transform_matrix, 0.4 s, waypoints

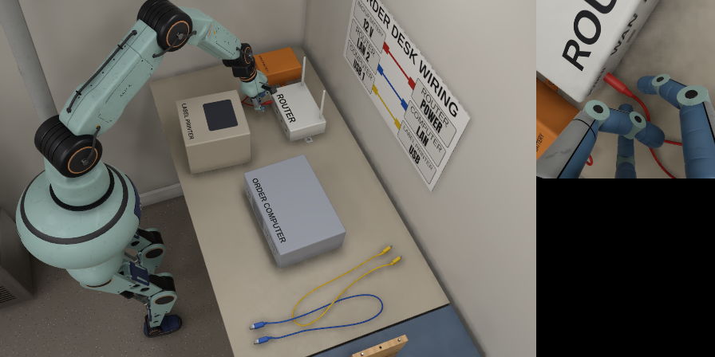R 577 254 39, 34 1 -94, -94 -5 -34, 33, tips 0 28 103, 20 11 146, -20 12 146. Base. Camera 186 -856 1308, 19 52 -83, 94 -34 1
matrix: 0.047 -0.940 0.339 0.577 -0.999 -0.048 0.006 0.254 0.010 -0.338 -0.941 0.039; gripper: 0.033; thumb: 0.000 0.028 0.103; index: 0.020 0.011 0.146; middle: -0.020 0.012 0.146
base: 0.000 0.000 0.000

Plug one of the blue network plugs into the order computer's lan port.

matrix: -0.170 -0.918 0.357 0.565 -0.985 0.171 -0.030 0.216 -0.034 -0.357 -0.934 0.125; thumb: 0.000 0.028 0.102; middle: -0.020 0.011 0.146
